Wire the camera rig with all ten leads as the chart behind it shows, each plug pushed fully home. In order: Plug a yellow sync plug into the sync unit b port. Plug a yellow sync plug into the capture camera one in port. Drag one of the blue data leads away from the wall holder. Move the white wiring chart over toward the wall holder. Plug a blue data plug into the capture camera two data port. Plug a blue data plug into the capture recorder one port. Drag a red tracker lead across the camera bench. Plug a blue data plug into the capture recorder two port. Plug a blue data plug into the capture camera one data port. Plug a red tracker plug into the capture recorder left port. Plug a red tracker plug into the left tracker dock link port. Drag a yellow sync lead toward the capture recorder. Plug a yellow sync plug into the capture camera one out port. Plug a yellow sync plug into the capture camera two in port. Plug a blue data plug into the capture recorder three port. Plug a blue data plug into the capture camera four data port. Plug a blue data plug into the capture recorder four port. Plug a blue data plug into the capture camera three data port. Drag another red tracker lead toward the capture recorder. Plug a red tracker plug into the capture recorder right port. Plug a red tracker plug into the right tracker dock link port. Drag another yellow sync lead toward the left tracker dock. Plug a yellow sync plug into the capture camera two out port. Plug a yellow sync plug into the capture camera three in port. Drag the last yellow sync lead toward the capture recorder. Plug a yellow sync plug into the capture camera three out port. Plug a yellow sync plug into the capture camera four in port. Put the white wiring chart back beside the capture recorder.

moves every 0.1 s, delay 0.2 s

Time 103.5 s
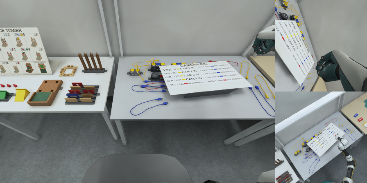C551 R632573362546587519468497595000t516542623i525548621m505549621r487554621l472570609e609584273 E499551

Rt502468501i498496496m500498497r501488491l504488496
Rt502469498r501489491l504489496
Rt502473495i499498498r501489490l504490495
Rt501479495r502490490l504490494
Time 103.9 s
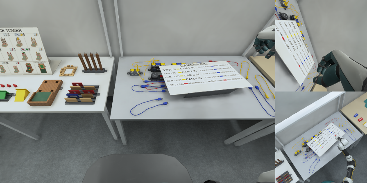C551 R632573362546587519468497595021t517506626i521541615m505543614r490536610l475553606e609584273 E499551

Rt500485495r502492490l504491493
Rt499487494r501495492l504491493
Rt499488494r500498494l504492492
Rt499491495r500500495l504492492
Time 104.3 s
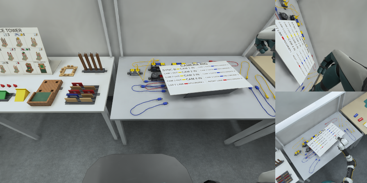C551 R632573362546587519468497595047t518480620i520540614m505543614r492524597l479540598e609584273 E499551

Rr500500496l505493491
Rr500500496l505494491
Rr500500496l504496493 B500499501
Rr500501496l504498494 B500496504
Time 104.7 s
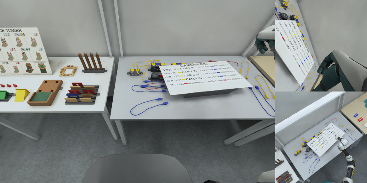C551 R632573362546587519468497595056t517471616i520540614m505543614r492522589l481530589e609584273 E499551

Rr499501496l503499495 B499492508
Rr499501496l503500495 B498488512
R500499499r499501496l503500495 B498484517
Rr499502496l503500495 B498480521
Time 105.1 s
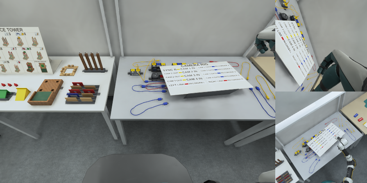C552 R632573362547586519468497595056t517471615i520540614m505543614r493522582l482527582e611584273 E499551

Rr499502497l503500495 B498476526
Rr499502497l503500495 B497472529
Rr499502496l503500495 B497469533
Rr499502496l503500495 B496465536
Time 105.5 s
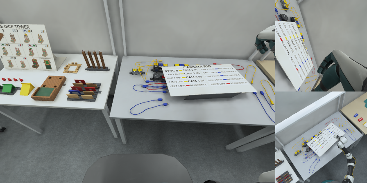C551 R632573362546587519468497595056t517471615i520540614m505543614r492524576l482527577e611584274 E499551

Rr499502497l502501496 B496462539
Rr500502497l502501496 B496459543
Rr500502497l502501496 B497457545
Rr499502497l502501496 B496454548
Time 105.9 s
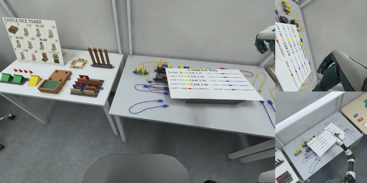C551 R632573362546587519468497595056t517471615i520540614m505543614r492527571l482528572e611584275 E499551

Rr499503497l501501496 B496453549
Rr499503497l501501496 B496452551
Rr499503497l501502496 B496450553
Rr499503497l501502496 B496449554
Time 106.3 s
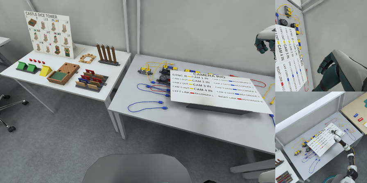C551 R632573362546587519468497595056t517471615i520540614m505543614r491530566l481529567e611584275 E499551

Rr499503497l501502497 B496448554
Rr499503497l501502497 B496449553
Rr500503497l501502497 B496448554
Rr500503498l500502497 B496449553
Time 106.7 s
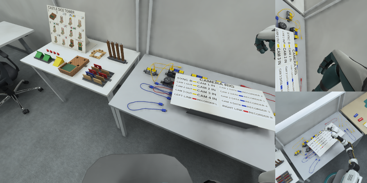C551 R632573362546587519468497595056t517471615i520540614m505543614r491534562l481531563e611584275 E499551

Rr500503498l500502497 B496450552
Rl500502497 B496451551
Rl500502497 B496453550
Rl500502497 B496455547
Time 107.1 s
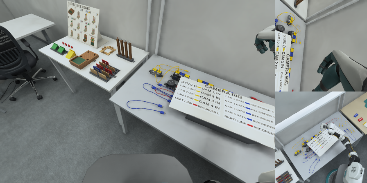C551 R632573362546587519468497595056t517471615i520540614m505543614r491538559l480534559e611584275 E499551

Rl500503498 B496457545
Rl500502498 B497460542
B497463539
B497466536
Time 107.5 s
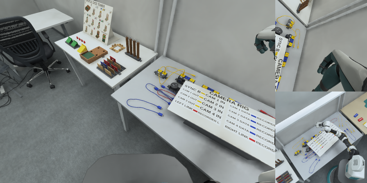C551 R631573362546587519468497595056t517471615i520540614m505543614r491538558l479537555e610584275 E499551

B497469533
B497472529
B497476525
B498480521
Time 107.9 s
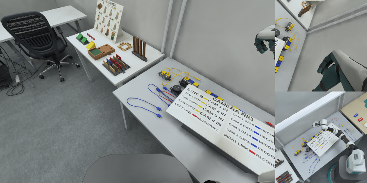C551 R631573362546587519468497595056t517471615i520540614m505543614r491538558l479537554e610584274 E499551

B498484517
B499488512
B499493508
hold
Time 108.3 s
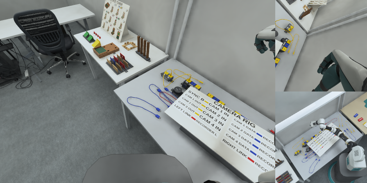C551 R631573362546587519468497595056t517471615i520540614m505543614r491538558l479537554e608584274 E499551

hold
hold
hold
hold
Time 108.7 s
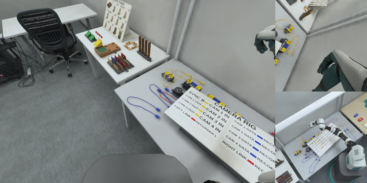C551 R631573362546586519468497595056t517471615i520540614m505543614r491538558l479537554e609584273 E499551

Rt514497498
R499498499t517497498
Rt517497497
Rt516496495
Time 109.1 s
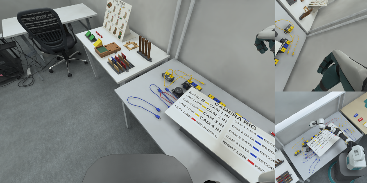C551 R632573362546587519468497595056t526470615i520540614m505543614r491538558l479537554e609584273 E499551

Rt515494493
Rt514495493
Rt514496492
Rt514497492
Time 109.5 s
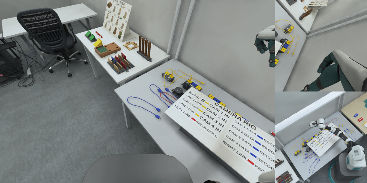C551 R632573362546587519468497595054t547472613i520540614m505543614r491538558l479537554e609584273 E499551

Rt514499492
Rt512500493
Rt512501493
Rt510501494
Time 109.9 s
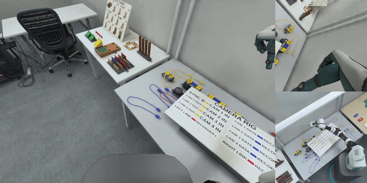C551 R632573362546587519468497595057t566470603i520540614m505543614r491538558l479537554e609584273 E499551

Rt511502493
R500504498500503501500t512503491
R503514497499508504500t513503490
R507528494497515508500t509502492
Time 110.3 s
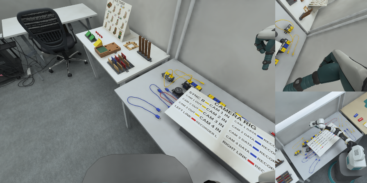C551 R632573362546587519468497595054t580473595i520540614m505543614r491538558l479537554e609584273 E499551

R510541492496521511500
R513552490496526513500
R515559489495529515500
R517562488495531516500
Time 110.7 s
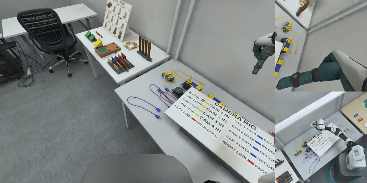C551 R635586360539592507489498599051t591476586i520540614m505543614r491538558l479537554e609588269 E499551

R517564487495532517500
R517564487495532516500
R518563487495531516500
R517563487494531516500
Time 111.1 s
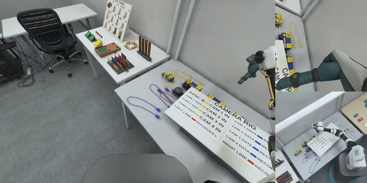C551 R641611355517598489529506595051t592475586i520540614m505543614r491538558l479537554e606595266 E499551

R518564486494531516500
R515562488495527513500
R511561490497520509500
R505551494499512505500
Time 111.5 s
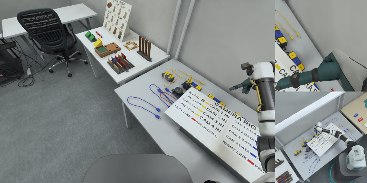C551 R647636349488597480562523575051t592475586i520540614m505543614r491538558l479537554e601599270 E499551

R501540497
R499524499
R499510499500500500500
hold
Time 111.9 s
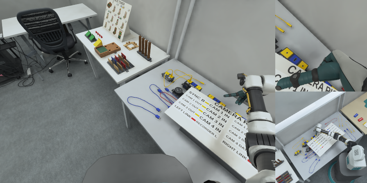C551 R648655348478596480571529565051t592475586i520540614m505543614r491538558l479537554e597601273 E499551

R499497499
hold
hold
hold
R495509500
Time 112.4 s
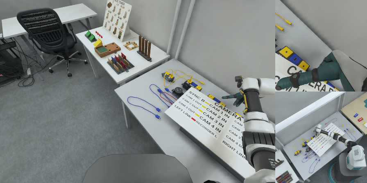C551 R649657348478596480570529565051t592475586i520540614m505543614r491538558l479537554e597601274 E499551

R492520502
R491528501
R494524499
R497516497
hold
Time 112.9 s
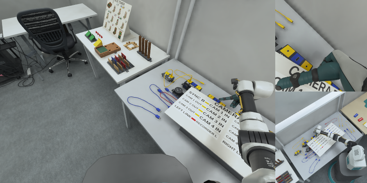C551 R647665348478596480570530565051t592475586i520540614m505543614r491538558l479537554e593603276 E499551

R499499498500500499500
hold
hold
hold
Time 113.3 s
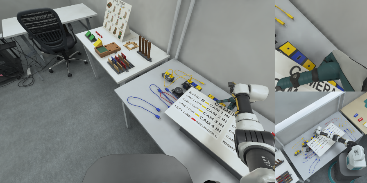C551 R646668348478596480571529565051t592475586i520540614m505543614r491538558l479537554e592604276 E499551

R499499499
R498501498
R497503498
R497504497
R497504497
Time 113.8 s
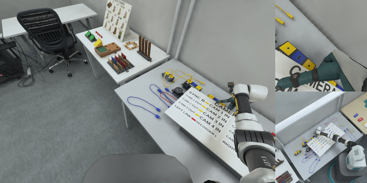C551 R646669348479596480571529565051t592475586i520540614m505543614r491538558l479537554e592604276 E499551

R497503497
R496502496
R495500495
R494500494
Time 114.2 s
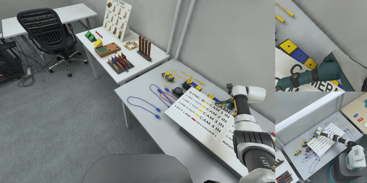C551 R645671347479596480571529565051t592475586i520540614m505543614r491538558l479537554e592605275 E499551

R494499494
R494498495
R494497494
R494497495
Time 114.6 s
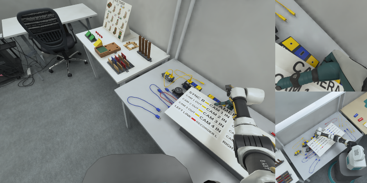C551 R644672346479596480571529565051t592475586i520540614m505543614r491538558l479537554e592607272 E499551

R494497494
R495497495
hold
R498498498
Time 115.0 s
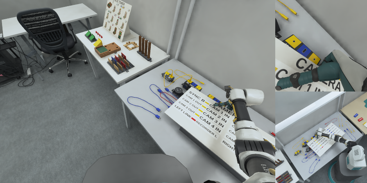C551 R642671344479596480571529564051t592475586i520540614m505543614r491538558l479537554e593609268 E499551

hold
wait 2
R498495499
R497492498
R497487497
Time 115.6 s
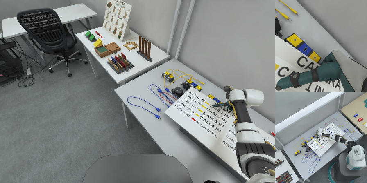C551 R641671343479596480571529565051t592475586i520540614m505543614r491538558l479537554e593609267 E499551

R496483496i500499499
R495478496i500496498
R495478495i501495496
R496484496i500494495
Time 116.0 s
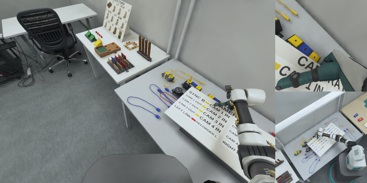C552 R640667342479596480571529564052t592475585i519541615m505543614r491538558l479537554e595609264 E499551

Ri499494495
hold
Ri499498500
Ri500500502
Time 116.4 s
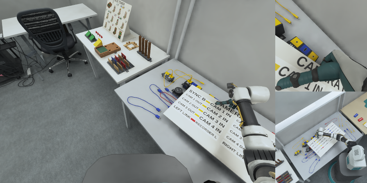C551 R639663342479596480571529564050t592475585i520537612m505543614r491538558l479537554e597608262 E499551

R497493498i501503504
R496486497i500504503
R494478495501500499500i500503501
R493474493i500500498
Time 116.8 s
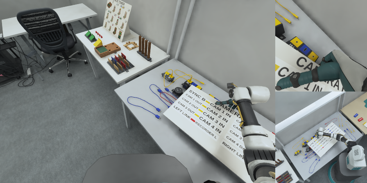C551 R639662341479596480571529564052t592475585i521541616m505543614r491538558l479537554e597608261 E499551

R491472491501500499500i500498497m500499499
R490471490501500499500i500495495m500497498
R489470489502500499500i499492494
R488470489i500490493m500496497
